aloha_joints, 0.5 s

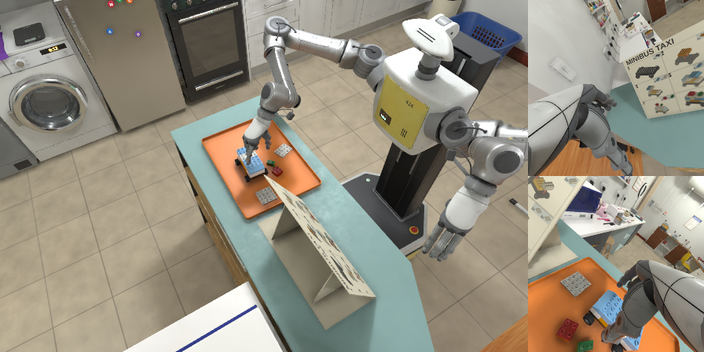R joints 88 67 -83 124 61 -60 75, 640 -144 121, 0 6 -100, 97 24 1, 58, tips 10 1 134, 16 103 136, 7 47 81, -11 44 71. L joints 53 131 -32 139 98 -67 67, 423 460 290, 0 -1 -100, -91 -42 0, 104, tips 9 10 133, 25 -112 135, 6 -113 135, -11 -113 131. Torso joints 606. Base. Camera 977 633 1089, -25 -55 -79, -88 47 -5
[0.920, 2.290, -0.551, 2.419, 1.707, -1.162, 1.165, 1.00, 0.009, 0.010, 0.133, 0.025, -0.112, 0.135, 0.006, -0.113, 0.135, -0.011, -0.113, 0.131, 1.540, 1.168, -1.457, 2.162, 1.062, -1.051, 1.301, 0.56, 0.010, 0.001, 0.134, 0.016, 0.103, 0.136, 0.007, 0.047, 0.081, -0.011, 0.044, 0.071, 0.606, 0.000, 0.000, 0.000]

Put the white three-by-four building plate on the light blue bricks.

[0.919, 2.288, -0.549, 2.419, 1.705, -1.163, 1.166, 1.00, 0.009, 0.010, 0.133, 0.025, -0.112, 0.135, 0.006, -0.113, 0.135, -0.011, -0.113, 0.131, 1.553, 1.327, -1.465, 2.209, 1.428, -0.741, 0.553, 0.29, 0.015, 0.020, 0.122, 0.017, 0.083, 0.125, 0.006, 0.047, 0.081, -0.011, 0.043, 0.071, 0.606, 0.000, 0.000, 0.000]
